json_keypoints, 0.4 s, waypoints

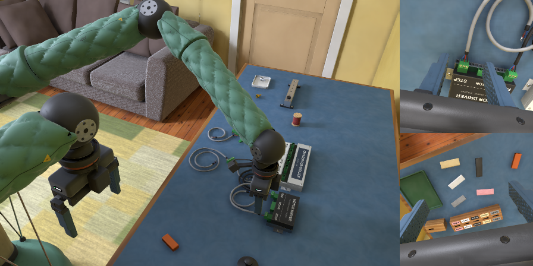R 688 42 303, 0 0 -100, 0 100 0, 110. L 920 413 73, 4 0 -100, -11 99 0, 47. Camera 1065 -226 809, -38 70 -61, 87 48 1
{"right": {"points": [688.8, 42.2, 423.2, 688.4, -23.0, 303.3, 688.5, 107.0, 303.1]}, "left": {"points": [915.6, 412.8, 193.3, 916.1, 446.6, 73.4, 923.8, 379.9, 73.4]}}

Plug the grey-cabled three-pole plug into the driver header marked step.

{"right": {"points": [688.2, 42.1, 423.6, 687.8, -23.1, 303.7, 687.9, 106.9, 303.5]}, "left": {"points": [880.7, 409.7, 241.9, 879.6, 459.8, 121.8, 891.1, 359.8, 122.1]}}
